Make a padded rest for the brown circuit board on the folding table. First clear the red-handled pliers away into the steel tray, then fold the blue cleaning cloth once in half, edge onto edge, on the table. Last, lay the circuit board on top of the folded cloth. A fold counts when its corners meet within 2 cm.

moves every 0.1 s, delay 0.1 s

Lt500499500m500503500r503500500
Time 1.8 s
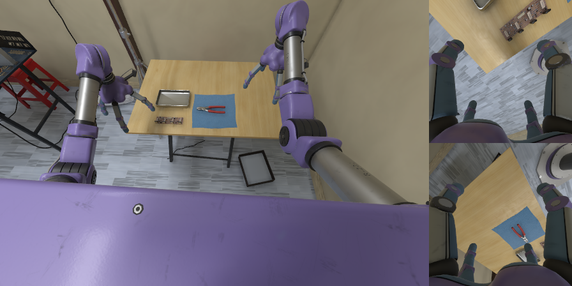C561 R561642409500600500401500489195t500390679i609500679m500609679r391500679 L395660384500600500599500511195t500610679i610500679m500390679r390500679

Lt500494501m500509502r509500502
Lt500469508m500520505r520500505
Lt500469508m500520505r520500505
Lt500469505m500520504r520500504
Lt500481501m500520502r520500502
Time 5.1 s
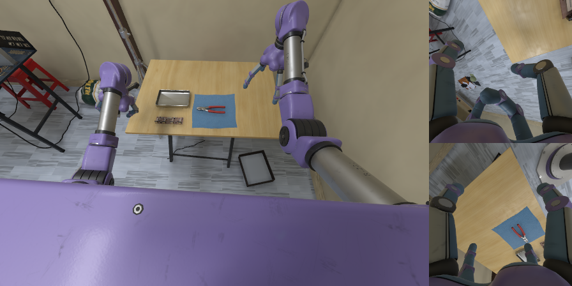C561 R561642409500600500401500489195t500390679i609500679m500609679r391500679 L376669386454589505587544521070t500545679i610500679m500455679r526500614

L487498499502499517500
L488496499502500517500
L489494500502501518500
L492492500502501519500
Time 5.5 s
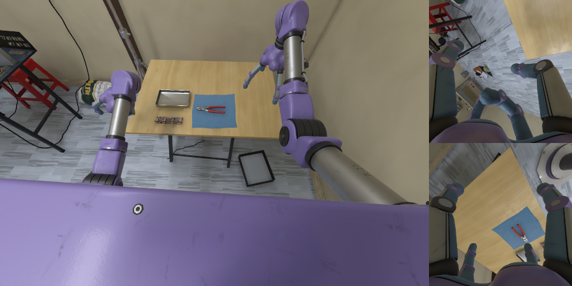C561 R561642409500600500401500489195t500390679i609500679m500609679r391500679 L369668386434575506574563524070t500545679i610500679m500455679r526500613

L494489500502502519500
L496486501502503519500
L499485501502504520500
L502483501502504521500
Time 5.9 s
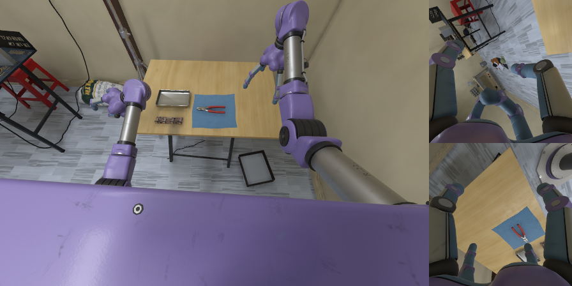C561 R561642409500600500401500489195t500390679i609500679m500609679r391500679 L366663387417554511555580524070t500545679i610500679m500455679r526500613

L504481501502505521500
L507479502502506521500
L510477503503507522500
L514476503503508523500
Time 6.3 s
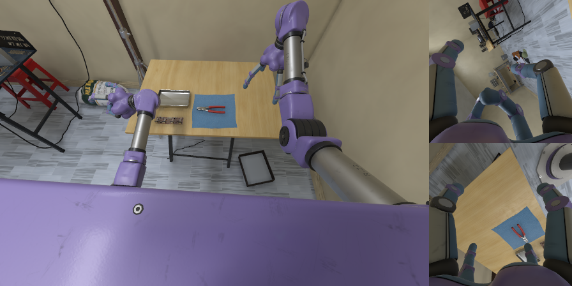C561 R561642409500600500401500489195t500390679i609500679m500609679r391500679 L367653388405527518531592524070t500545679i610500679m500455679r526500613

L518475505504510523500
L523473508505512523500
L527472514506515522500
L529473520508518519500
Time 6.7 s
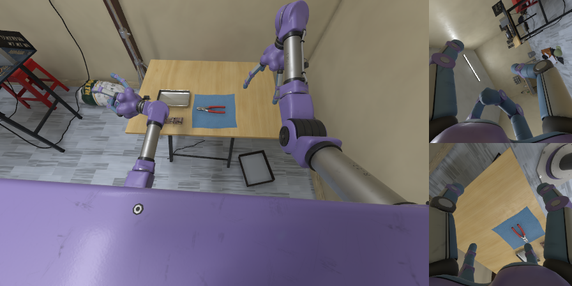C561 R561642409500600500401500489195t500390679i609500679m500609679r391500679 L374641390406494532503596528070t500545679i610500679m500455679r526500613

L530475524509521514500
L530478526509522510500
L530480528508523507500
L531484528507524504500
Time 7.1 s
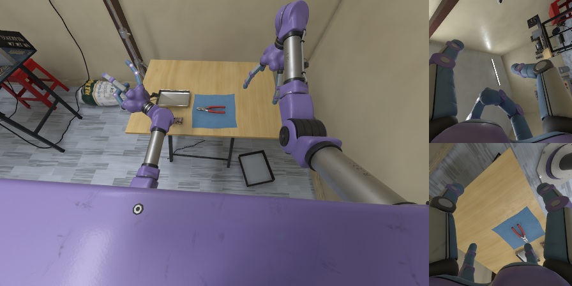C561 R561642409500600500401500489195t500390679i609500679m500609679r391500679 L388629401422470554493591540070t500545679i610500679m500455679r526500613

L533488526506524503500
L535492525504524501500
L536496524501525500500
L536500521499525499500
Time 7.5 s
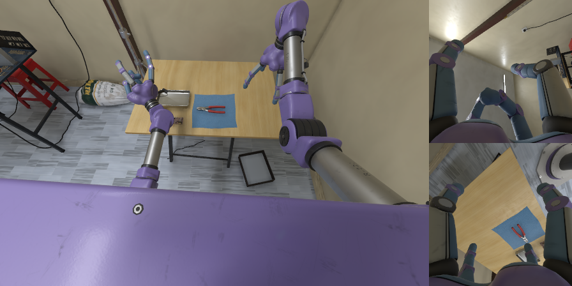C561 R561642409500600500401500489195t500390679i609500679m500609679r391500679 L403624413445461574504587549070t500545679i610500679m500455679r526500613

L536505519498524498500
L536509517496523497500
L536513515493522497500
L534516512491521496500
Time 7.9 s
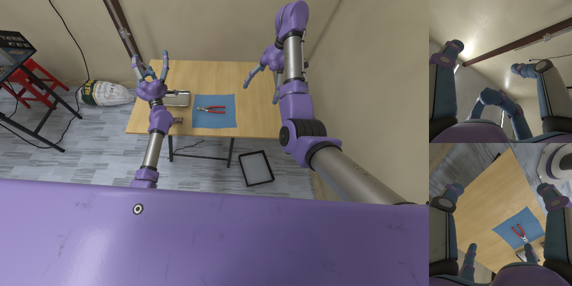C561 R561642409500600500401500489195t500390679i609500679m500609679r391500679 L420626422472465589523588542070t500545679i610500679m500455679r526500613

L532520510490519495500
L530524508488518494500
L528527506486516494500
L525528505485514493500
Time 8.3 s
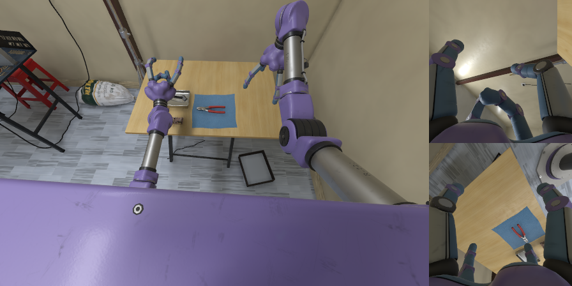C561 R561642409500600500401500489195t500390679i609500679m500609679r391500679 L436635426496480598538590520070t500545679i610500679m500455679r526500613

L524528506484513492500
L525527508483512491500
L525525510483510491500
L527522511483509490500
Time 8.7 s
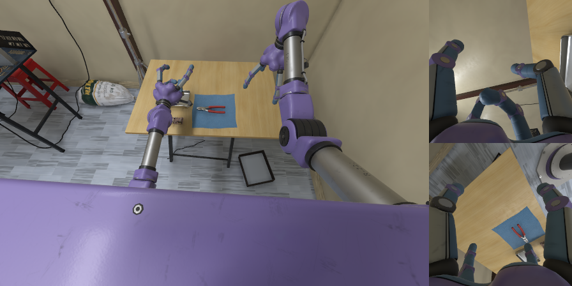C561 R561642409500600500401500489195t500390679i609500679m500609679r391500679 L448648429513502599549587492070t500545679i610500679m500455679r526500613

L529520510483510490500
L530517508483510490500
L530515506483509491500
L530513504484509492500
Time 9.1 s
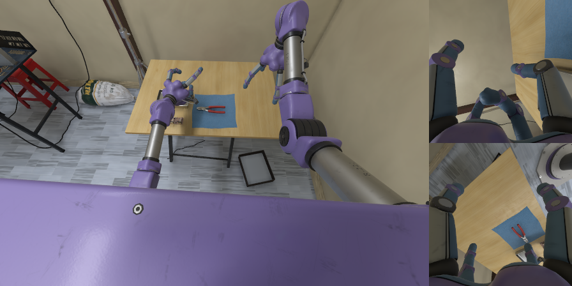C561 R561642409500600500401500489195t500390679i609500679m500609679r391500679 L460658433528523593558574465070t500545679i610500679m500455679r526500613

L530511502484509492500
L530509500484509492500
L529507498485508493500
L527506496486508494500
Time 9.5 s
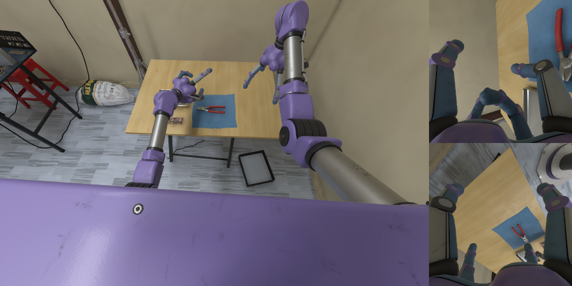C561 R561642409500600500401500489195t500390679i609500679m500609679r391500679 L474663433542539582560555442070t500545679i610500679m500455679r526500613

L526504495486508495500
L524502494486508496500
L522501493486508497500
L520500493487508497500
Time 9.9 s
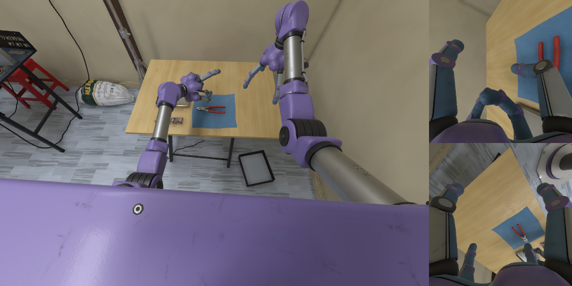C561 R561642409500600500401500489195t500390679i609500679m500609679r391500679 L486666430554551567556537426070t500545679i610500679m500455679r526500613

L518499493488507498500
L515499493489507500500
L511498494490507501500
L508496496491507502500
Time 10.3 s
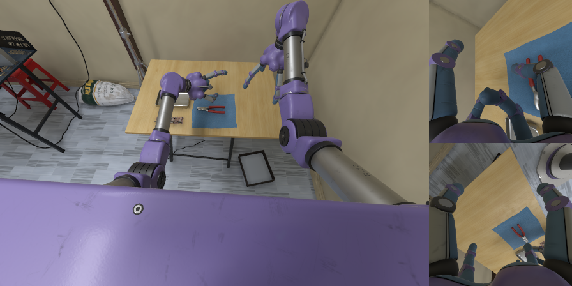C561 R561642409500600500401500489195t500390679i609500679m500609679r391500679 L494666426561560551549522415070t500545679i610500679m500455679r526500613

L506496496492507503500
L504496496493507504500
L502496497493507504500
L501495498494506504500
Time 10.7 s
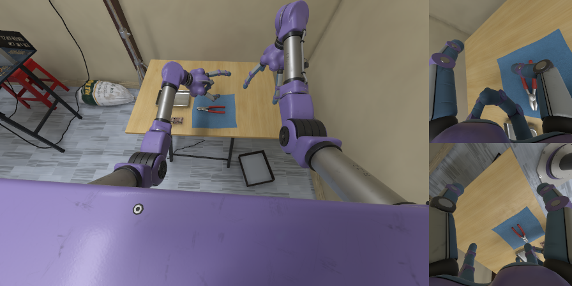C561 R561642409500600500401500489195t500390679i609500679m500609679r391500679 L497665424563568537539514409070t500545679i610500679m500455679r526500613

L500494498494506504500
L499495498494505504500
L498494498495505504500
L497495498496504504500
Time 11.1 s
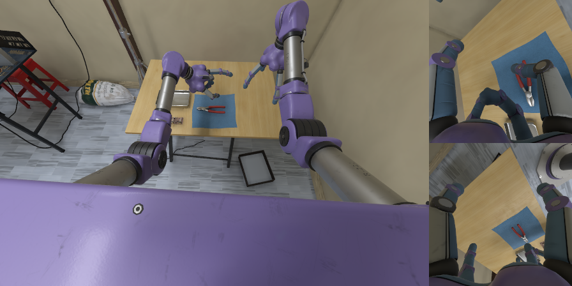C561 R561642409500600500401500489195t500390679i609500679m500609679r391500679 L497662423562574526531507405070t500545679i610500679m500455679r526500613

L497495498496504503500
L497495499496504503500
L497495499497503503500
L498495499498503503500
